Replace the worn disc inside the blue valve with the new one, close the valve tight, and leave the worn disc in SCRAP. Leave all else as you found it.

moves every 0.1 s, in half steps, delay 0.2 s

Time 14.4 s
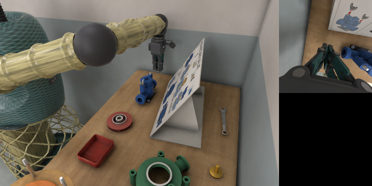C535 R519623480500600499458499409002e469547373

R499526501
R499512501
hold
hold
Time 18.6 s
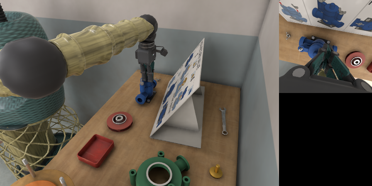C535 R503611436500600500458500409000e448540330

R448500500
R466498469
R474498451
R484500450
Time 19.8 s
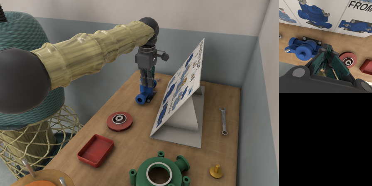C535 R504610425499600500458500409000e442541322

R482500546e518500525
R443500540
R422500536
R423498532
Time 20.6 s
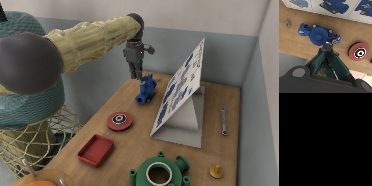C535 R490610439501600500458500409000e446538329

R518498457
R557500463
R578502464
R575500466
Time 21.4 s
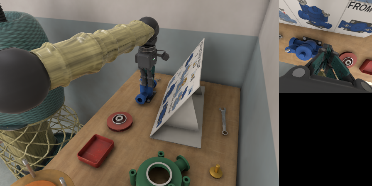C535 R505610425499600500458500409000e442541322

R482498546e516498526
R443498540
R423498538
R423498532
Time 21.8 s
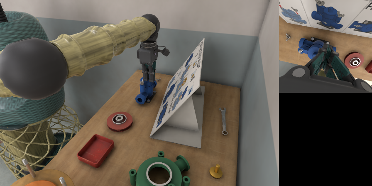C535 R504610435500600500458499409000e448540330

R445500500
R466500469
R476500450
R484500450
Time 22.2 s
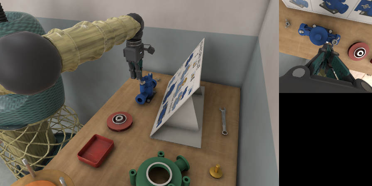C535 R490610439501600500458500409000e446537329

R518498457
R557498463
R577500462
R575502466
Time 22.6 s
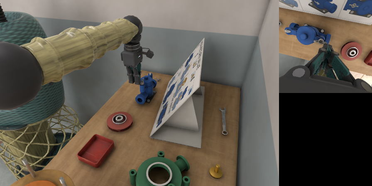C535 R491609429500600500458500409000e440538321

R554500498e520514516
R534498534
R524498553
R515500555
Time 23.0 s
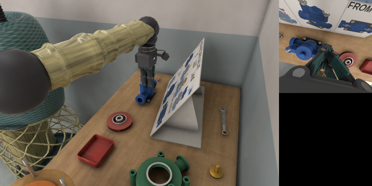C535 R505610425499600500458500409000e442541322

R482500546
R443500540
R422498536
R423498532
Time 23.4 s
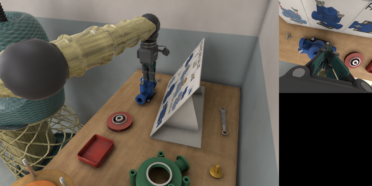C535 R504610435500600500458500409000e448540330

R446498502
R466500469
R476500450
R483500448
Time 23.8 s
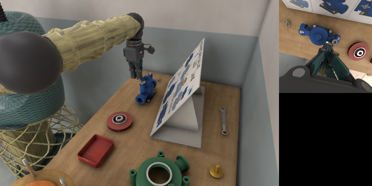C535 R490609439501600500458500409000e446537329

R518498457
R557498463
R577500465
R577500468e511520502
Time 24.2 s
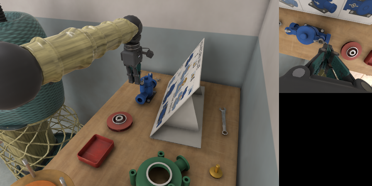C535 R491609429500600500458500409000e440538321

R554500498
R535500533
R524500553
R519500553
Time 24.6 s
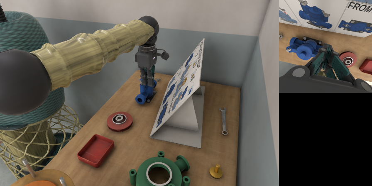C535 R504609425499600500458500409000e442542322

R494500538
R467500524
R458498516
R466496510
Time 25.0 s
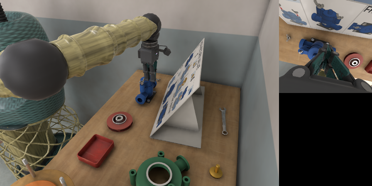C535 R506609435500600500458500409000e448540330

R480482503
R489468495500500500534
R487474482
R486490476
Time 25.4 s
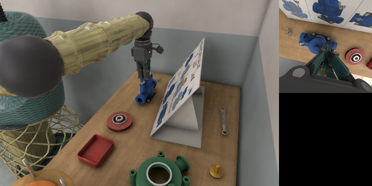C535 R500607436500600500458500409000e447538329

R492500482
hold
hold
hold
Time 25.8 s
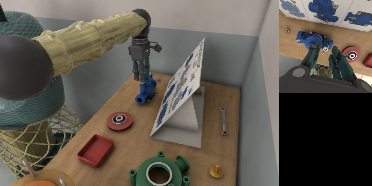C535 R497605432500600500458500409034e443537325

hold
R500498500
hold
hold
hold
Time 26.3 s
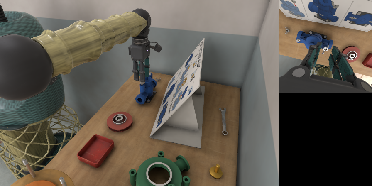C535 R497604432500600500458500409034e443537325

R499508501
R497516500500500500496
R497518500
R500516500
R500510500
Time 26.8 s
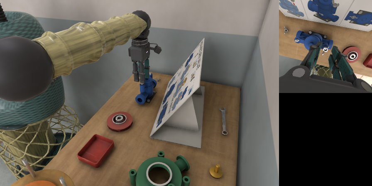C535 R497606432500600500458500409030e443538325

R499504501500500500470
hold
hold
R500500500
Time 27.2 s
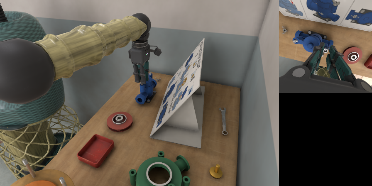C535 R497608432500600500458500409006e444539325

hold
hold
R500488500
R500476497
R501476484
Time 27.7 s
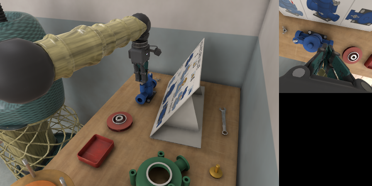C535 R497608432500600500458500409002e444539325

R503484467
R506494438
R509502415
R509522415
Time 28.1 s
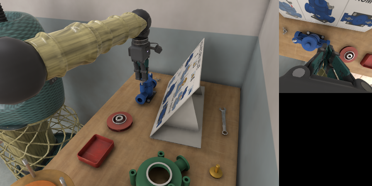C535 R498604427500600500458500409002e441537323

R508546430499502501500e474538454
R506574456
R503590476
R501596490
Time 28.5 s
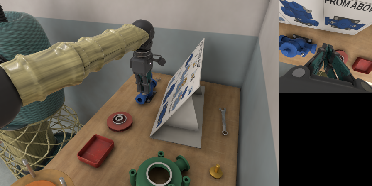C535 R499611410500600500457500410002e434543311

R500590497
R497568500
R499542501
R499522501
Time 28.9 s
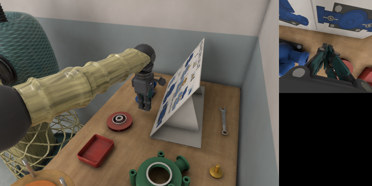C535 R499631408499600500457499410002e435552309

R500512503
R501504501
hold
hold
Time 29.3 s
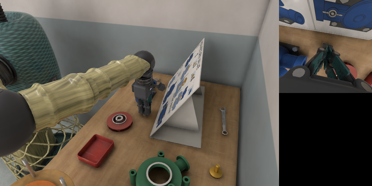C535 R499635408500600500457499410002e436554309

R500502500500500500520
hold
hold
hold
R501490501
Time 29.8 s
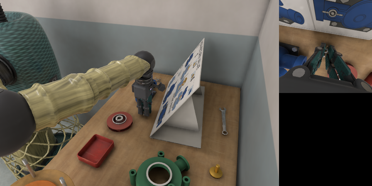C535 R499636408500600500457499410023e436554309

R501478501
R499454501e493486496
R499428501
R500410503500500500503
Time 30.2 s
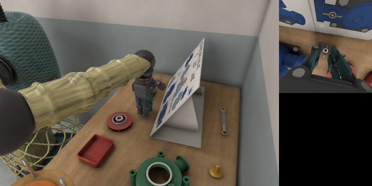C535 R500634408500600500457500410026e436553309

R500402511
R501412531500500500504
R505432556
R508458579500500500503
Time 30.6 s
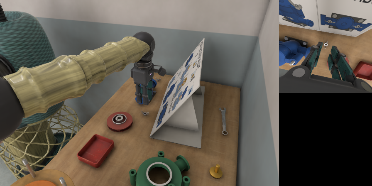C535 R499616409500600500457500410029e434546310

R507480595
R509494599e555492573
R509500596
R505502582500498500505
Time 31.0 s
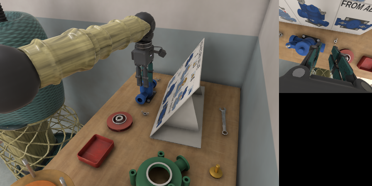C535 R501605425500600500457500410033e441538321

R503500558
R502498532
hold
hold
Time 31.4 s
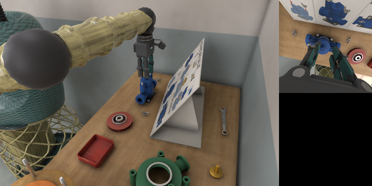C535 R502605442500600499458499409038e450537335

hold
hold
R499514501
R499526501500500500496
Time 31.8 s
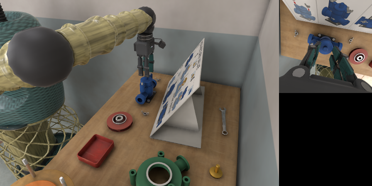C535 R503605443500600500458500409038e450537336

R501532501
R501528501
R499516499
R499506499500502500466
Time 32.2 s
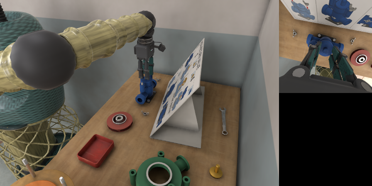C535 R503610444500600500458500409034e451539336

R500500500
hold
hold
hold
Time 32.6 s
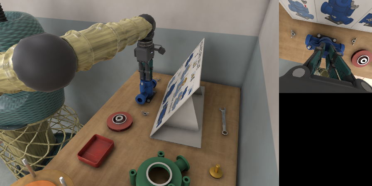C535 R502612443500600500457500410014e452540336

hold
R500486500500498500500
R500468500
R499452501
R497444503
R490454502
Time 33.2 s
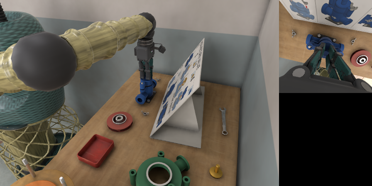C535 R503609443500600500458500409014e451539336

R475470501
R442486500
R415494500
R404512500
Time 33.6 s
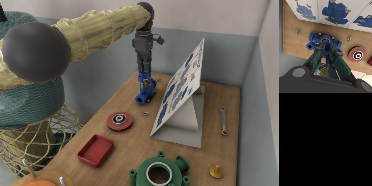C535 R500601444500600500458500409014e449534335

R412532500
R436564501e502526483
R462588500
R483602501
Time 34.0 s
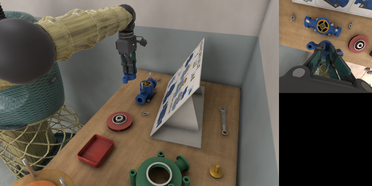C535 R481603444501600500458500409014e444532330

R494596500
R497574500
R500546500
R500522500
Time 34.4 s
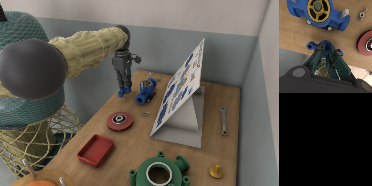C535 R476624444500600500458500409014e448541329

R499510501
R499504501
hold
hold
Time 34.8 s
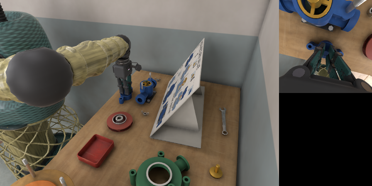C535 R476631443500600500458500409014e450545330

R500498500
hold
hold
hold
R500500500500500500516
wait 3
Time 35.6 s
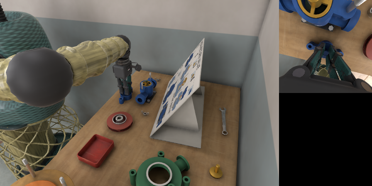C535 R476631443500600500458500409020e450545330

R499494501
R500482500
R500462500
R500434500
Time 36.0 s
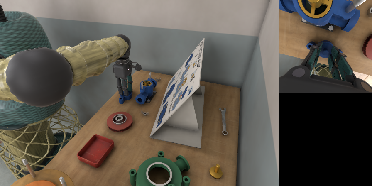C535 R476630444500600500458500409030e450544330

R504416501500500500503
R513412501
R533424500
R564448499
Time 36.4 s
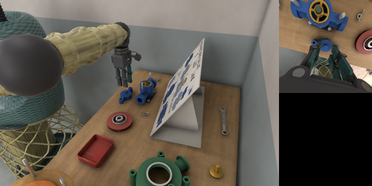C535 R477616443500600500458500409033e447538329

R585470500500500500505
R592490501
R584500502500500500504e525520523
R561504502
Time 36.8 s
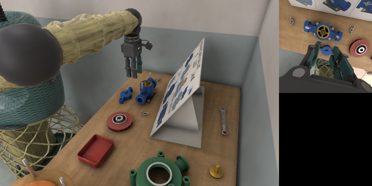C535 R491606443500600500458500409038e446534332

R535504500
R514502500
hold
hold
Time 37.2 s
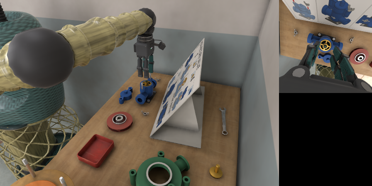C535 R502606443499600500458500409042e450537335

R499514501
R500530503500500500497
R499542501
R500542500500500500496
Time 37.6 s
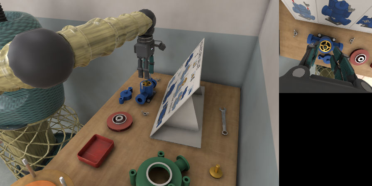C535 R502608443500600500458500409042e451538335

R500538500
R500530500
R499516501
R499504501500500500462
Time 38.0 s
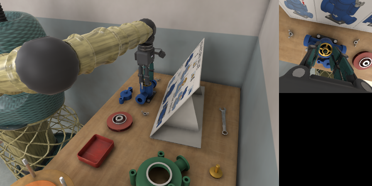C535 R503617443500600500458500409038e452541336

hold
hold
hold
hold
